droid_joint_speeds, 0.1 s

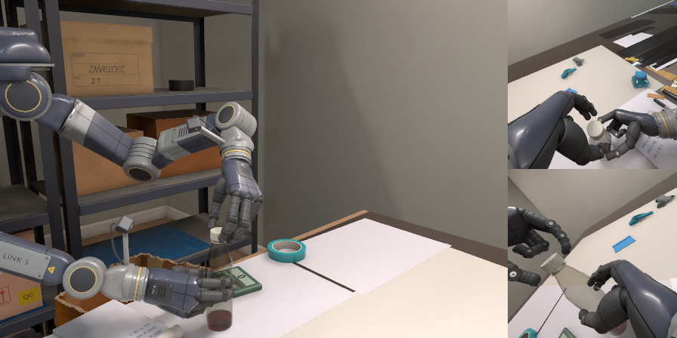R joints -51 51 -3 17 -20 10 101, 497 400 101, -6 96 -27, 100 7 0, 42, tips 16 19 124, 23 75 125, 6 75 125, -10 40 63, -21 39 57. L joints 73 58 -53 74 82 -85 -17, 499 405 201, -9 -39 -92, -98 22 0, 48, tips 14 -15 124, 24 -78 125, 6 -79 125, -10 -41 64, -22 -39 57. Torso joints 600. Camera 1083 -56 499, -71 67 -24, 68 73 0

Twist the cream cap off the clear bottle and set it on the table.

[0.00, 0.01, 0.02, -0.02, 0.01, 0.02, -0.03, 0.73, -0.007, 0.012, -0.014, 0.001, -0.020, -0.012, 0.001, -0.020, -0.008, 0.000, -0.001, -0.009, 0.000, 0.000, 0.000, -0.22, 0.15, 0.08, -0.79, 0.60, -0.27, -0.37, 0.50, 0.000, 0.000, 0.000, 0.000, 0.000, 0.000, 0.000, 0.000, 0.000, 0.000, 0.002, 0.012, 0.000, 0.000, 0.000, 0.003]
